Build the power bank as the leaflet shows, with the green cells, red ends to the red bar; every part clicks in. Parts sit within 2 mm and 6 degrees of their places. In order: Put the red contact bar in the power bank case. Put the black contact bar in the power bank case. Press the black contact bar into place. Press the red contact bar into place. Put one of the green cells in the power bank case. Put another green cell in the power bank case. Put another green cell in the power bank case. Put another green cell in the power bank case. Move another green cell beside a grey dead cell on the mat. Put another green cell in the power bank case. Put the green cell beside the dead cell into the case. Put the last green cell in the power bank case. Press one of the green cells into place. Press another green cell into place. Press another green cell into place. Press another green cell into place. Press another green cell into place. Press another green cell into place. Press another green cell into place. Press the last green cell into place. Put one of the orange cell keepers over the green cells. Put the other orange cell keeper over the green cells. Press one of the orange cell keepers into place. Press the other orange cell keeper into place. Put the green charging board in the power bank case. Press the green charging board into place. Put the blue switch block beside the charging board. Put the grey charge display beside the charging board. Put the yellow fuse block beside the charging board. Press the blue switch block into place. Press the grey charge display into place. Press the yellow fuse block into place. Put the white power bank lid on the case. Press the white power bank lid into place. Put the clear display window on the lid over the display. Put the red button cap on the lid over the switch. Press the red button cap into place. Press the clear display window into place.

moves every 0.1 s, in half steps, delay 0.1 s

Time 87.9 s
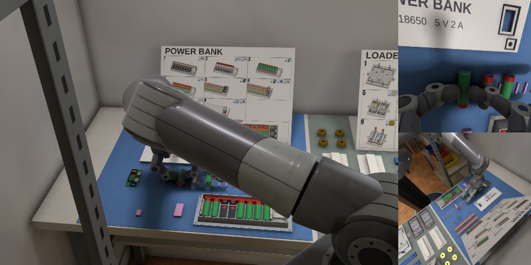C535 R476708500517598498598482487011t500481658i530618662m500515660r470618663e477599412

Ri500494504r500495504
Ri500497502r500495503
R500494500r500495503
R500484500i500497502r500497502e498496494
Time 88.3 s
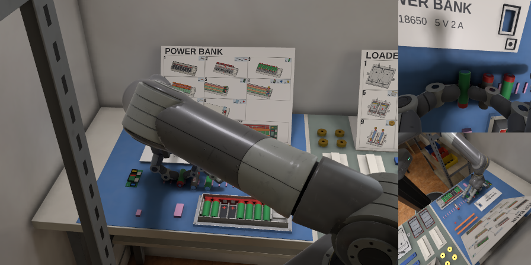C535 R476708500517598498598483487011t500481658i530613666m500515660r470611667e477598412

R505466496500492500500i500496503r500497502
R508450488500476500500
R513452478500452503500
R524474469500424503500
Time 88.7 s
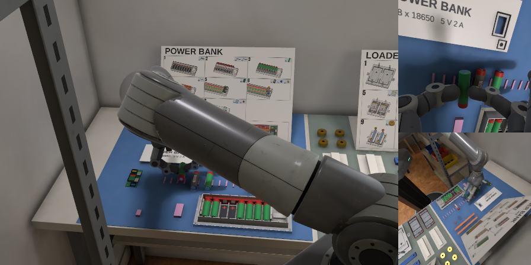C535 R478699497516599502598484507011t500481658i530610669m500515661r470609669e477588407

R530492464498410501500
R532498460498406501500
R532498460497404503500
R532498460497404503500
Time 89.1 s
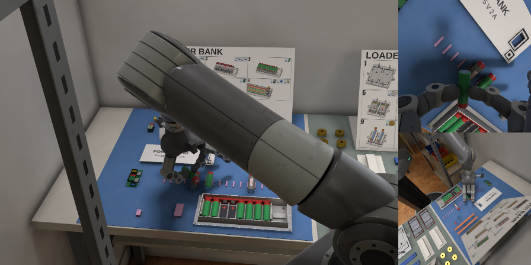C535 R485698489510599510569486571011t500481658i530609669m500515661r470609669e483569404

R532498463496406501500
R532500463497406500500
R532500463497404500500
R532498463494404500500
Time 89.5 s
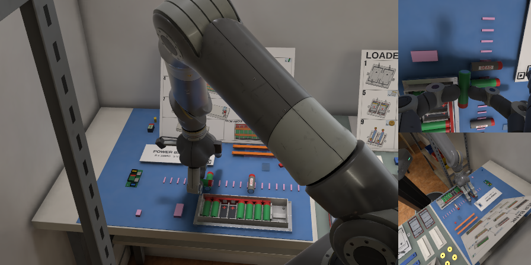C535 R492698481500599513503487599011t500481658i530609669m500515661r470609669e500554409

R531498466494406500500e578462531
R530500464496406498500e574468529
R530500464496406498500e572474526
R531500466496406498500e567480524
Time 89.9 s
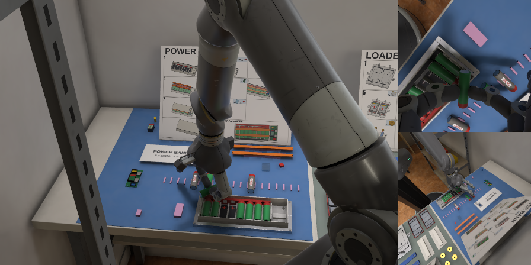C535 R498698472494600508435490575011t500481658i530609669m500515661r470609669e517546415

R530500467496410498500e561486519
R524502469497420497500
R519506476499438498500
R511512485499462498500
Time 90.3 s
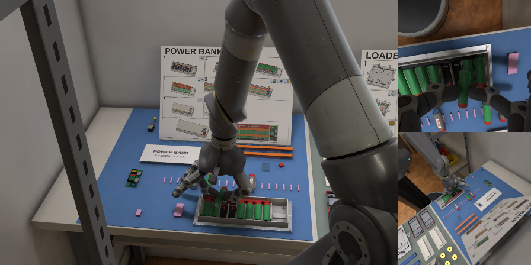C535 R503698466493600502403492524011t500481658i530609669m500515661r470609669e528544418

R506518492499480498500
R502520496
R502516499
R501514502
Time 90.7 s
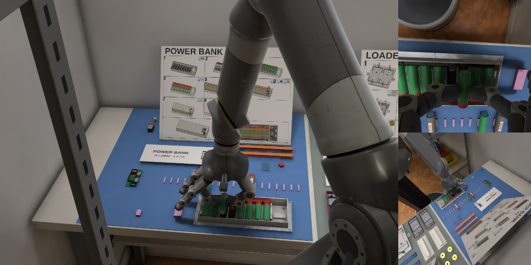C535 R504702465493600501401493515011t500481658i530609669m500515661r470609669e528546421

R502512499
R499506496
R498502494
hold
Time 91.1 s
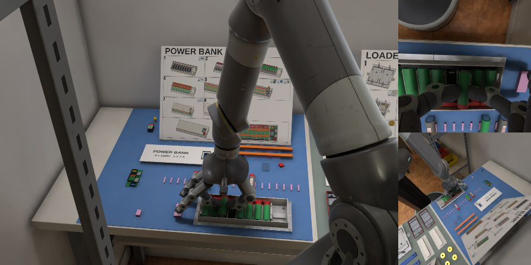C535 R504704464493600501401493515011t500481658i530609669m500515661r470609669e527547422

R502502499
R501504502
R501504502
hold
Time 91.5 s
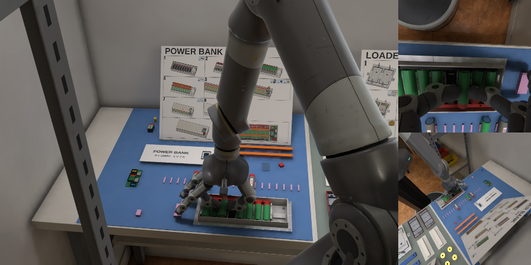C535 R504705464493600501401493516011t500481658i530609669m500515661r470609669e527548422

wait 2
Rt500501499m500498499
R500498500t500501500m500499500
R500486500t500498500m500502500
R500474506t500497500m500503500
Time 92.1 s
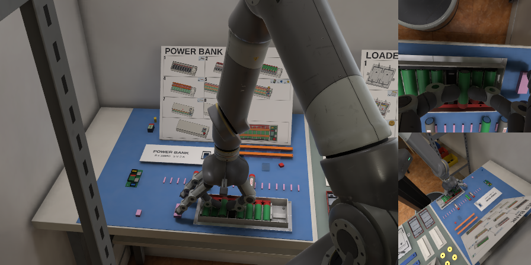C535 R504704464493600501401493516011t500481658i530609669m500515661r470609669e528547422

R495468528500500503500i500504498m500505500r500504498
R487470556500500506500t500499500i500509493m500503500r500510493
R480482588501500507500i500511491r500512491
R474496606501500510500i500510492
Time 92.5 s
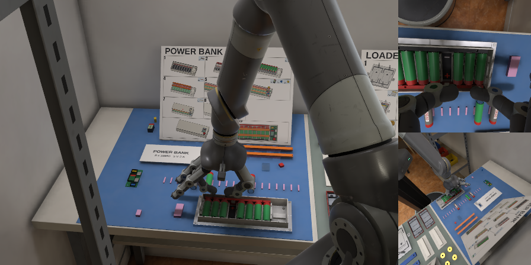C535 R501697479489599502402489515017t500478658i530618662m500519661r470618662e531547424

R474502606501500510500i500508494r500507494
R479504593502500509500
R485510563504500507500i500502498r500503497
R490514535r500502498
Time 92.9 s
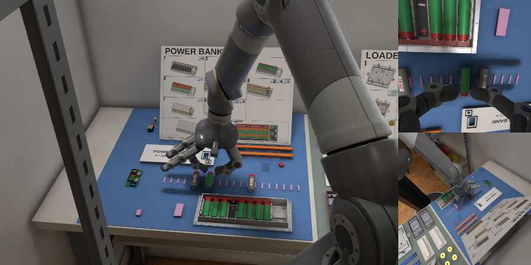C535 R497699496484599502403484515017t500479658i530623659m500519661r470623658e533557433

R496510514i500502498
R500504503501500502500i500504496
hold
hold
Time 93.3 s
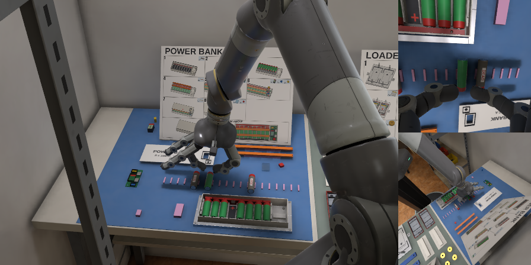C535 R496700498483598503403483515017t500479658i530622660m500519661r470624657e533559435

R498512494i500503497
R495524488
R495528488
R498526491
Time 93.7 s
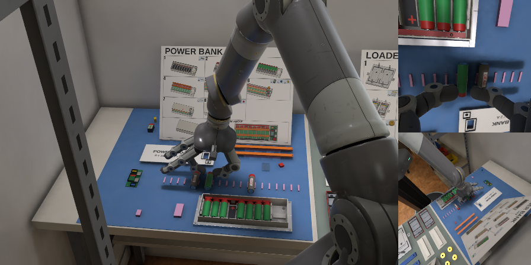C535 R496704496483598503403483515017t500479658i530621660m500519661r470624657e533560436

R499522496i500503497
R500516497
R500508500
Ri500503497
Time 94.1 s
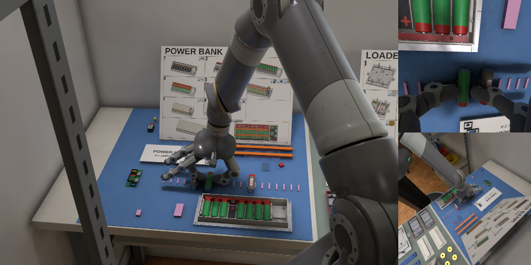C535 R495708495483598503403483515017t500479658i530620661m500519661r470624657e532562437

R500500500
Ri500503497
Rt500505500i500506495m500495500
Rm500494500
Rt500505500
Rt500500499m500499499
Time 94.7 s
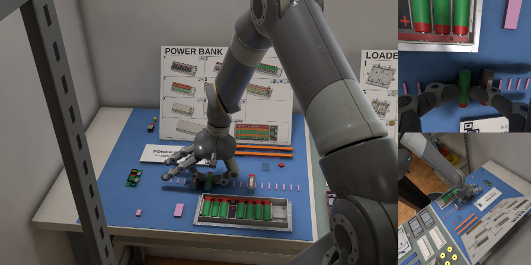C535 R495708495483598503403483515011t500481659i530623659m500516661r470624657e532562437

Rt500501498i500499500m500496497r500497503
Ri500496503r500493506
Rt500502499i500494505
Rt500503499i500497502r500492506
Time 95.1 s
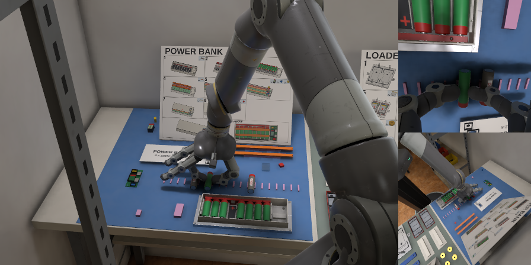C535 R495708495483598503403482515011t500481658i530618663m500515660r470620661e532563437

Ri500499500r500493505
Rr500493505
Ri500503498r500493504
R500498500
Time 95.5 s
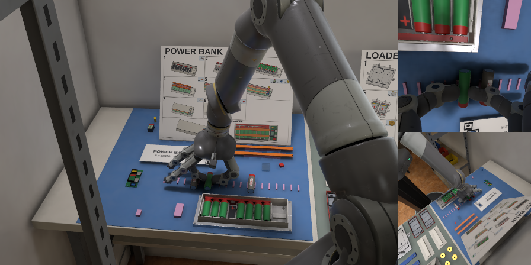C535 R495708495483598503403483515011t500481658i530611668m500515660r470612667e532562437

R500488500
R502476496
R509458479500500497500e495462473
R519446460499500496500e492446457
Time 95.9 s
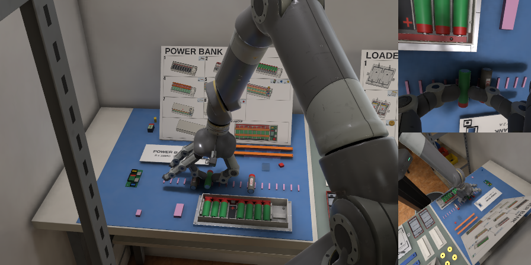C535 R496704494483598503403483515011t500481658i530615665m500515660r470608669e532558434

R532460426498500491500e493442448
R545484399497500487500
R549498396497500484500
R542502407497500487500
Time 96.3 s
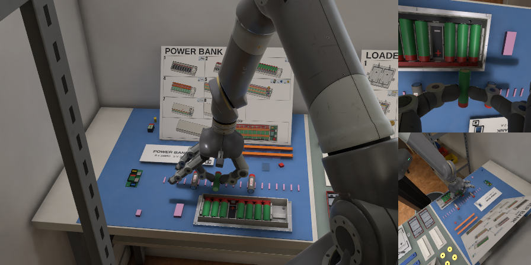C535 R504697477490599502402490515011t500481658i530615665m500515660r470608669e531546422

R528510434498500491500
R519516463498500494500
R508520485
R502520496
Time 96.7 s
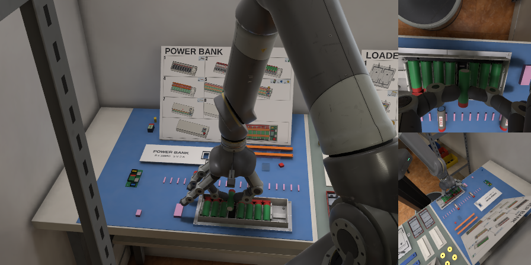C535 R510700464496600501401496515011t500481658i530615665m500515660r470608669e529544420

R500516500
R500514500
R499508496
R499502493
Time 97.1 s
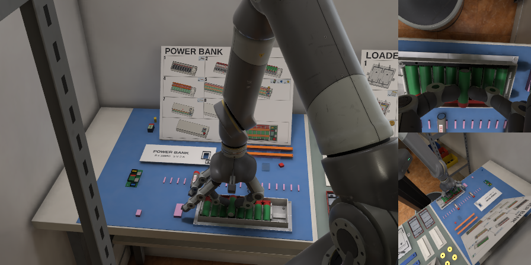C535 R510704464496600500401496515011t500481658i530615665m500515660r470608669e528546422

R498500494
R499502498
hold
hold
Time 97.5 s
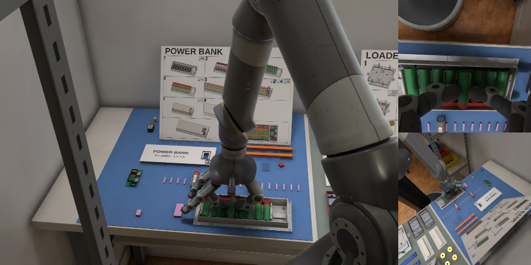C535 R510704463496600501401496515011t500481658i530615665m500515660r470608669e528546422

hold
R502500499502500499500t500501499m500498499
R500498497t500499500m500499500
R499486498t500498500m500502500
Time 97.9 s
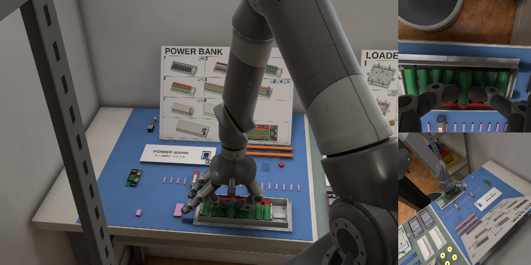C535 R510704463497600501401496515011t500481658i530615665m500515660r470608669e528546421

R500474500500504500500t500497500m500503500
R492470496499522498500t500498500i500503497r500506496
R481474493497544497500t500499500i500506495r500510494
R471484488497566497500m500501500r500513491
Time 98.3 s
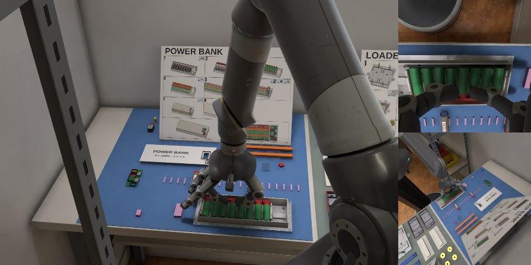C535 R508699462497600501404497527016t500479658i530615665m500518660r470611667e525543416

R467492486498580494500i500505496r500510492
R466494484496588495500i500505496r500507495
R463496484496590495500t500501500i500505496
R466496484495588497500i500505496
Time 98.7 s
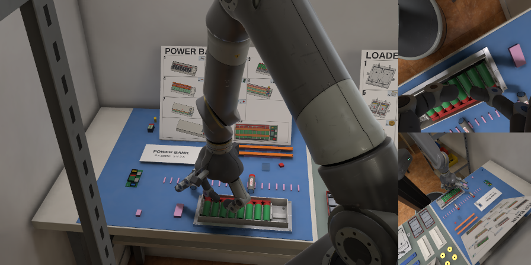C535 R501696459500600499439501579017t500479658i530620661m500518660r470623658e512544408

R466496484493584498500i500504497r500501499
R468496487494576500500e458514475
R475498489496564498500e465512477
R482498491497546500500e481506487
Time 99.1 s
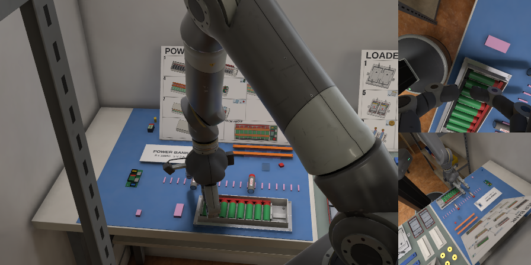C535 R494696456500600494496506600016t500479658i530624658m500518660r470624657e503547403

R489498496498528501500
R496500498498514501500
R499500498500504500500
R500500500
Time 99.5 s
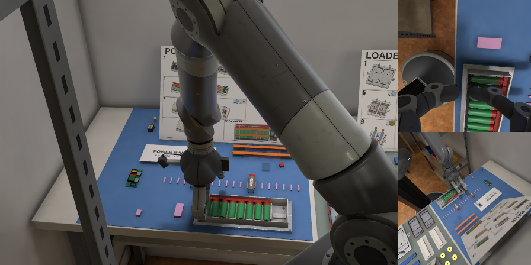C535 R492696455499600493516507598016t500479658i530624658m500518660r470625657e502547402

hold
Rt500496500m500504500
R500504500t500487501m500513500
R502506499t500482504m500520507
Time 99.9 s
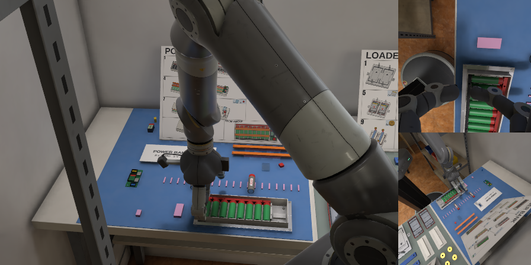C535 R492696455499600493516507599019t500478658i530624658m500520660r470625657e502547402

R502508499t500481512m500519514
R500508500t500482515
R500506500m500509510
R500506500
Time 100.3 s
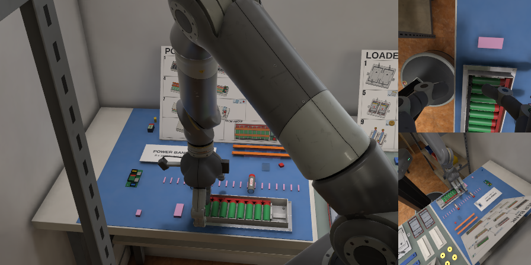C535 R492697455499600493515507599062t500457670i530624658m500541673r470625657e501548403

R500514500
R500524500
R500528500
R499532496m500503501
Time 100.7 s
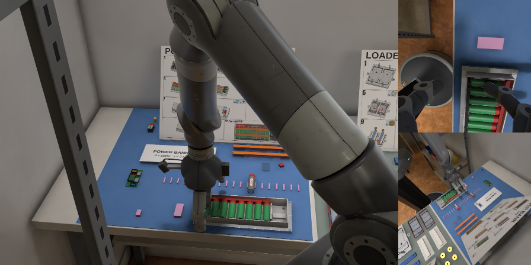C535 R492700455499600495516505599068t500452675i530624658m500543675r470625657e500549404

R499534493m500505503
R498532491
Rm500508506
Rm500509507
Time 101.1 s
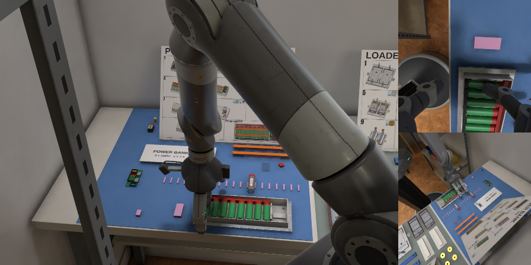C535 R492701456499600498516502599065t500453674i530624658m500541672r470625657e500550404

Rm500510507
Rm500512508
R498524491m500513508
R499492493m500514508
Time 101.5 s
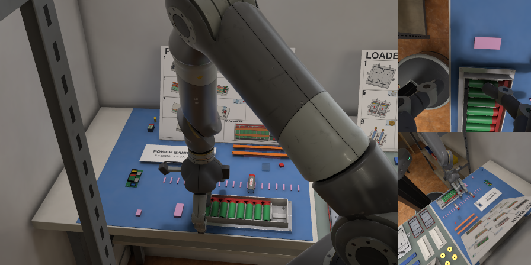C535 R492701456499600499516502599065t500453674i530624658m500541673r470625657e500549403

R505464493m500514507
R526474497m500511503
R546500493m500496498
R530516495m500492496
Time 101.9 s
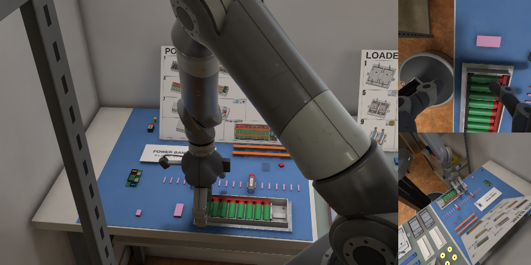C535 R496696454499600494515506599079t500453674i530624658m500555681r470625657e504546403

R503516500m500492496
R493518498
R497522497
R500528497
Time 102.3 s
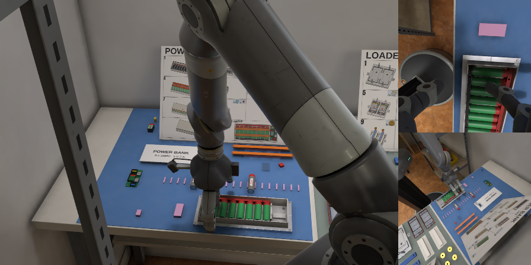C535 R497699454499600494516506599070t500453674i530624658m500546676r470625657e504548405

R500536497m500500501
R499536493m500502503
R499534490m500504505
Rm500505507
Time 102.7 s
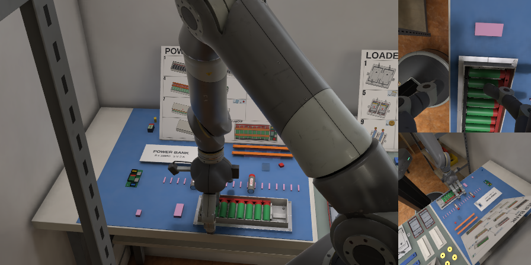C535 R498701456499600498516502599066t500453674i530624658m500542672r470625657e503548405

Rm500506508
Rm500507508
Rm500508508
R499526490m500509508
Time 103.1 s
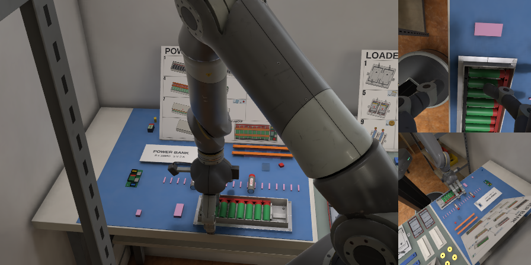C535 R498701455499600499516501599066t500453674i530624658m500542673r470625657e503548405

R499492490m500510508
R502462490m500511508
R527474495
R546500493m500497497
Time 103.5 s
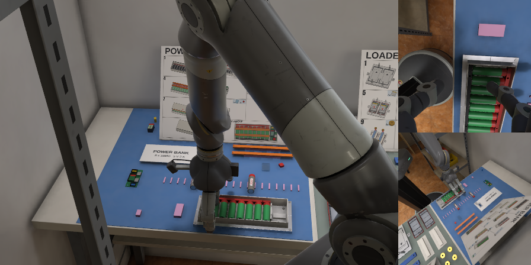C535 R498696454499600495515505599077t500453674i530624658m500552681r470625657e506545402

R530516495m500493495
R501516502
R493518501
R499522498
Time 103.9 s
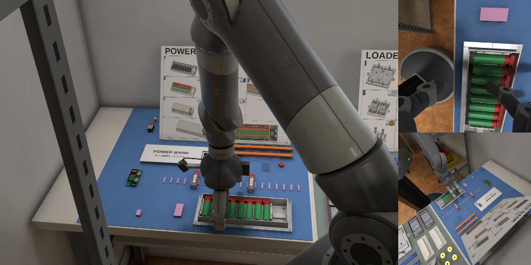C535 R503699453499600493515507599070t500453674i530624658m500546677r470625657e507546406

R502526499
R502534496
R499534493m500503503
R499532490m500505505
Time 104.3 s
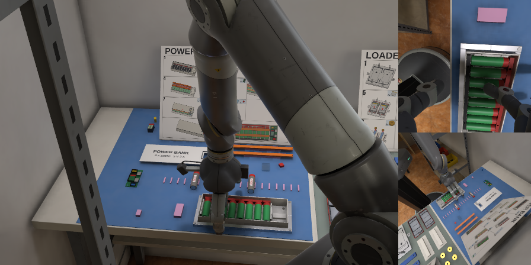C535 R503701454499600497515503599066t500453674i530624658m500542672r470625657e506547407

R499530490m500506507
Rm500507507
Rm500508508
Rm500510508
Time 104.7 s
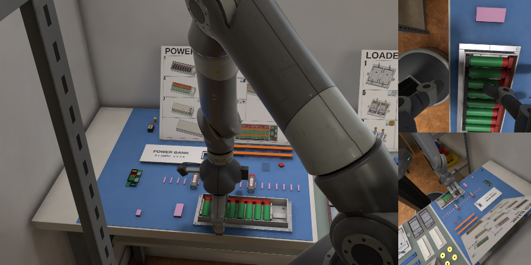C535 R503701455499600499516501599065t500453674i530624658m500541672r470625657e506547406

R499524490m500511509e493522519
R499492490m500512508e499502498
R505462490487498500500m500513507e511482485
R527474495
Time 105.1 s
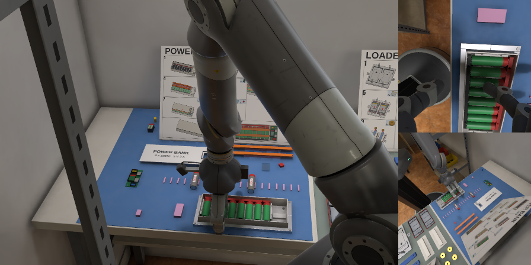C535 R503698453499600497515504599074t500453674i530624658m500549680r470625657e507544403

R546500493m500497497
R530518495m500493496
R501518502m500493496
R493518501
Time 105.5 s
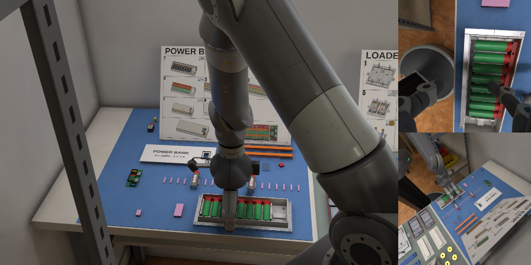C535 R509698452499600493515507599072t500453674i530624658m500548678r470625657e509545406

R497522500
R500526497
R499534496
R499534493
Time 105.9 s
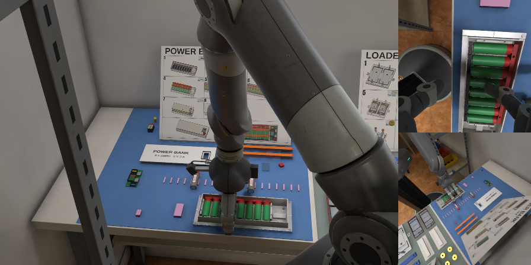C535 R508700453499600496515504599067t500453674i530624658m500543673r470625657e509546408

R499532490m500505505
Rm500506507
Rm500507508
Rm500508508
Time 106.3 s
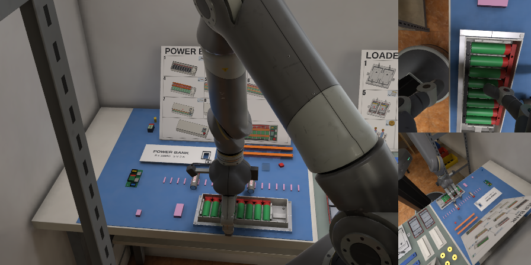C535 R508701454499600498515502599066t500453674i530624658m500542672r470625657e509546407

R499530490m500509508
R499524490m500510508
R499492490m500511508
R504464492m500512507
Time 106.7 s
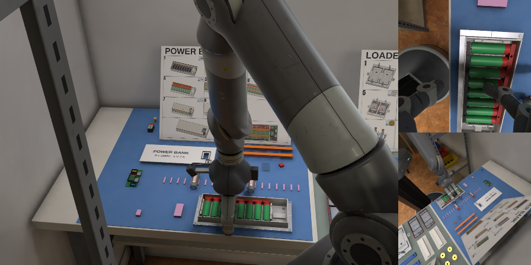C535 R508700453499600498515502599067t500453674i530624658m500543676r470625657e509544405

R527474495
R546500493m500497498
R530516495m500493496
R503516500m500493496
